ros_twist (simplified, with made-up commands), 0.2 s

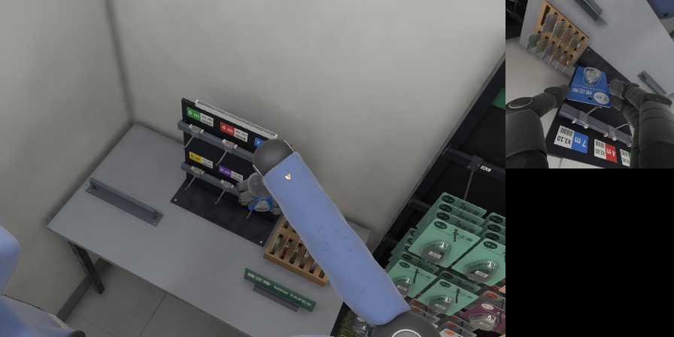R 705 -290 399, 28 14 -95, -57 82 -5, 70, tips 0 -47 176, 15 44 178, -15 47 178. Base. Camera 31 -493 1533, 53 20 -82, 45 -89 8

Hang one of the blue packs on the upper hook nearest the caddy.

twist: {linear: {x: -0.030, y: 0.116, z: 0.010}, angular: {x: 0.03, y: 0.01, z: -0.71}}
gripper: {position: 0.055}
thumb: {thumb_x: 0.000, thumb_y: 0.000, thumb_z: 0.000}
index: {index_x: 0.000, index_y: 0.000, index_z: 0.000}
middle: {middle_x: 0.000, middle_y: 0.000, middle_z: 0.000}
cmd_vel: {linear: {x: 0.000, y: 0.000}, angular: {z: 0.00}}
